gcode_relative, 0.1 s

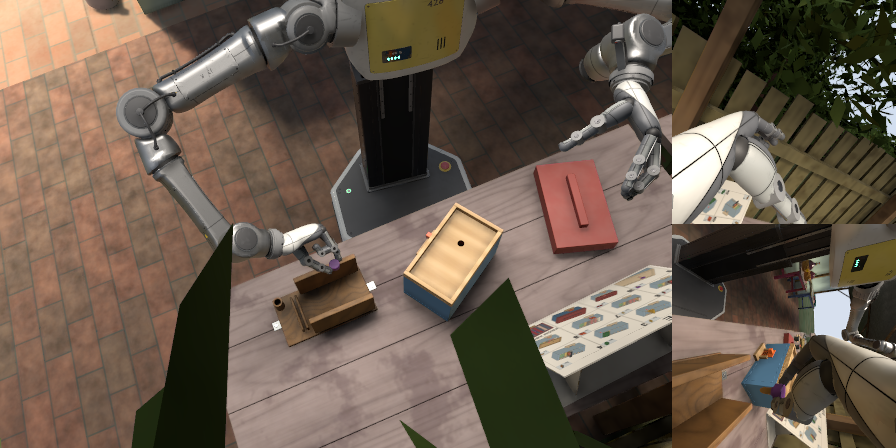R 508 -306 199, 53 47 -71, -64 77 3, 9, tips 16 33 134, 17 68 136, 7 48 68, -11 46 61. L 623 148 594, 42 -85 -30, -91 -40 -13, 104, tips 9 10 133, 25 -112 135, 6 -113 135, -11 -113 131. Base. Camera 1016 -275 1405, -45 0 -90, 22 97 -11

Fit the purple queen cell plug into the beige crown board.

T1 G91 G1 X-0.2 Y23.2 Z0.7 A0.0 B0.0 C0.0 S0.0
T2 G91 G1 X0.0 Y0.4 Z-0.1
